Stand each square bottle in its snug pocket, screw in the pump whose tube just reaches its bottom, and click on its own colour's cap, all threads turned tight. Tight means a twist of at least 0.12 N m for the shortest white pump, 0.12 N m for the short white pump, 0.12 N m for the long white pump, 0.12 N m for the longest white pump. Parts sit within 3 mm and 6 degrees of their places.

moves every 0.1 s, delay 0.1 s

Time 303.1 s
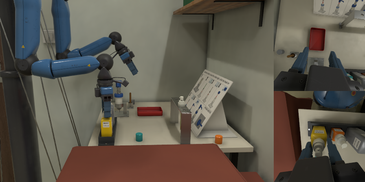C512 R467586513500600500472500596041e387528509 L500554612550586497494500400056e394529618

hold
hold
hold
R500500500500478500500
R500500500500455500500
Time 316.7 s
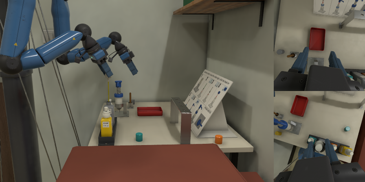C512 R467551547544586524547500412030e376525495 L499554612550586497494500400056e394529618

R501532500
R500532500
R499531500
R499528500
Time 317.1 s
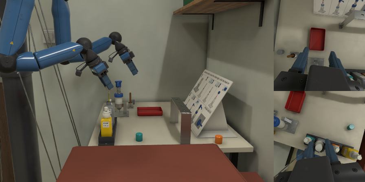C512 R468564548544587524547500412030e373524494 L500554612550586497494500400056e394529618

R499524500
R500514500
R500504500
hold
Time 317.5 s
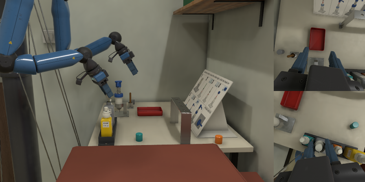C512 R468572548544586524547500412030e372523493 L500554612550586497494500400056e394529618

hold
R498506499
R497512498
R498512498
R500509499
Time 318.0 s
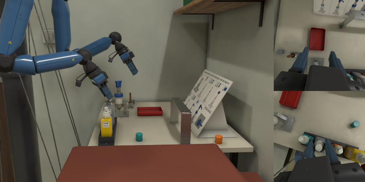C512 R467576547544586524547500412030e372523493 L499554612550586497494500400056e394529618

R501508500
R500507500500500500511
R499507500
hold
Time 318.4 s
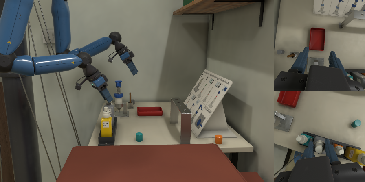C512 R467578547545586524547500412030e372523493 L499554612550586497494500400056e394529618

hold
R500500500499500501500
R499501500496500507500
R499501499494500512500
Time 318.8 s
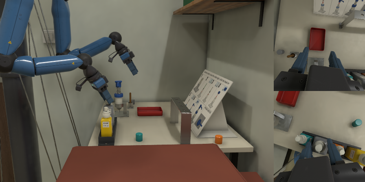C512 R467579547542588523547500412041e374524494 L500554612550586497494500400056e394529618

R499502499492500515500
R499502500492500516500
R499502500492500515500
R499502499492500515500
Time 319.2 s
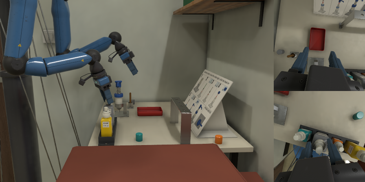C512 R466580547522597512547500412041e385528501 L500554612550586497494500400056e394529618

R498502499492500515500
R498501499492497514500
R499500500494480508500
R500500500498462503500
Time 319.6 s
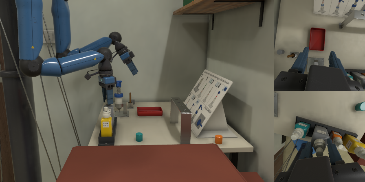C512 R466581546501600501553500415041e396529507 L500554612550586497494500400056e394529618

R500500500500454500500
R499499500500453500500
R499499500500453500500
R500500500500453500500
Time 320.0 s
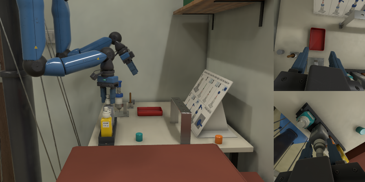C512 R466581546500600500592500461041e396529507 L500554612550586497494500400056e394529618

R500500500500453500500
R500500500500453500500
R500500500500453499500
R500500500500453499500
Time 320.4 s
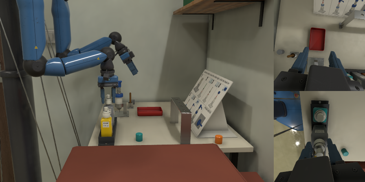C512 R466581547499600500595501532041e396529507 L500554612550586497494500400056e394529618

R500500500500453500500
R500500500500453500500
R500500500500453500500
R500499500500453500500
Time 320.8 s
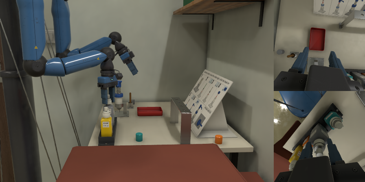C512 R466581547500600500550500587041e396529507 L499554612550586497494500400056e394529618

R500499500500453500500
R500500500500456500500
R500500500500473500500
R500500500500491500500
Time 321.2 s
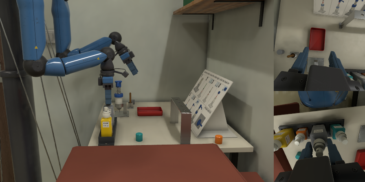C512 R466581547500600500476500597041e397529507 L500554612550586497494500400056e394529618

hold
hold
R500500500500501500483
hold
hold
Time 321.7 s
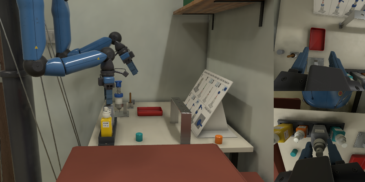C512 R466581547500600500473500596041e397529507 L500554612550586497494500400056e394529618

hold
hold
hold
R499499500500503500500
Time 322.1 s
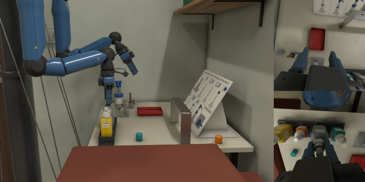C512 R466581547500600500473500596031e397529507 L500554612550586497494500400056e394529618

R499499500500523500493
R500500499500543500504
R500500499500551500500
R499500500499553500500
